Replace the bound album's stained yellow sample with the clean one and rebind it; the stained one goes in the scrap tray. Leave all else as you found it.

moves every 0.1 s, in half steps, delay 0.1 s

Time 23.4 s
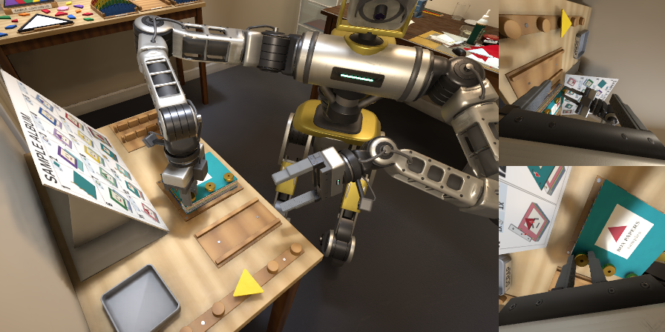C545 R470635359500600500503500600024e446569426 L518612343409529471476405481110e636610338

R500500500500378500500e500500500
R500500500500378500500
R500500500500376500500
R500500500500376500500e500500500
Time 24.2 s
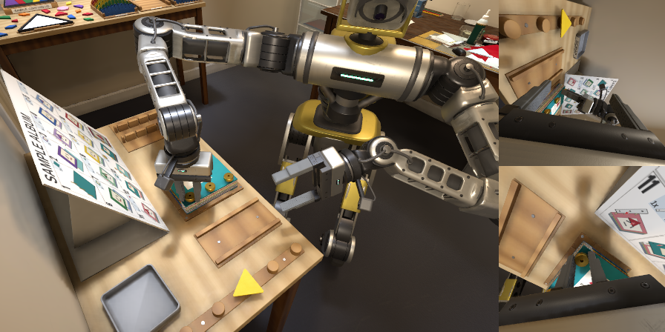C545 R470635359500600500401500483031e446570426 L518612343409529471476405481110e636610338

R500500500500496500500
R500500500500508500500
R500500500500550500500
R500500500500596500500e502492499
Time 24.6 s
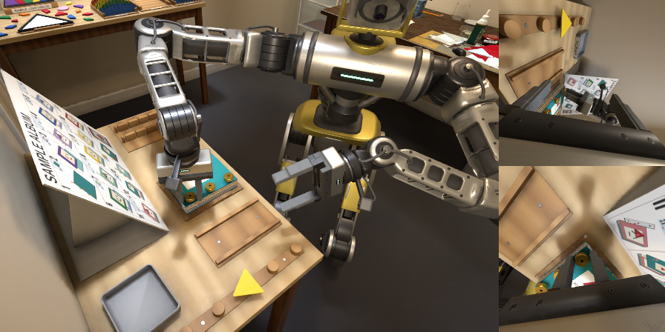C545 R470635359500600500401500487031e446570426 L518612343409529471476405481110e636610338

R500500500500618500500
R500498500500620500500
R500500500500622500500
R500500500500622500500e501496497
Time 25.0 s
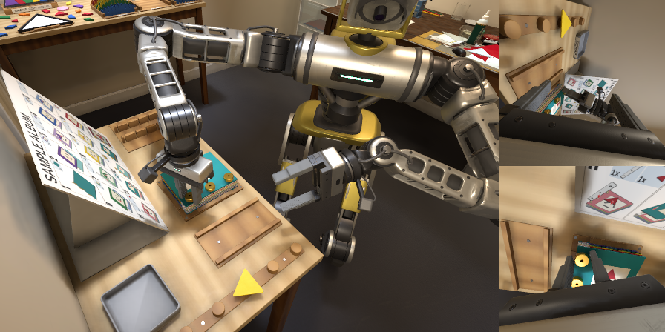C545 R470635359500600500425500566031e446570426 L518612343409529471476405481110e636610338

R500500500500622500500
R500500500500622500500
R500502500500622500500e501496497
R500500500500622500500
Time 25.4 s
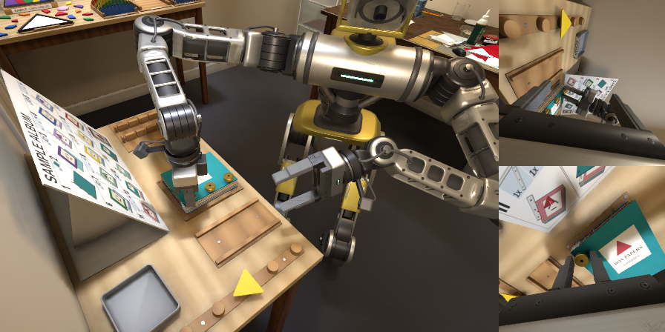C545 R470635359500600500505500600031e446569426 L518612343409529471476405481110e636610338

R500498500500622500500
R500500500500622500500e501494502
R500500500500622500500
R500500500500622500500
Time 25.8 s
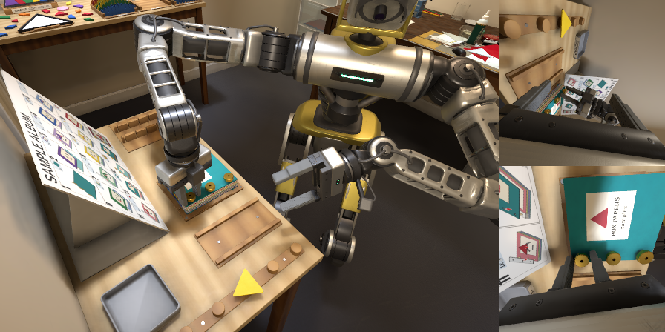C545 R470635359500600500581500559031e446568426 L518612343409529471476405481110e636610338

R500500500500622500500e501492502
R500500500500622500500
R500500500500622500500
R500502500500622500500
